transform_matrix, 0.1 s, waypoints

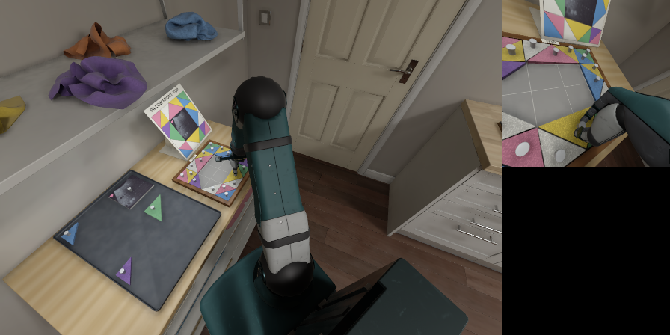R 536 -143 41, -18 16 -97, 87 -43 -23, 3, tips 15 34 125, 16 60 125, 6 44 69. Base. Camera 4 129 769, 54 -37 -76, -56 -83 0
matrix: 0.457 0.871 -0.180 0.536 0.887 -0.432 0.161 -0.143 0.062 -0.233 -0.971 0.041; gripper: 0.003; thumb: 0.015 0.034 0.125; index: 0.016 0.060 0.125; middle: 0.006 0.044 0.069
base: 0.000 0.000 0.000

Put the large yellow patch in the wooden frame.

matrix: 0.458 0.870 -0.183 0.533 0.887 -0.433 0.161 -0.146 0.061 -0.236 -0.970 0.040; index: 0.016 0.061 0.125; middle: 0.006 0.044 0.070
base: 0.000 0.000 -0.001
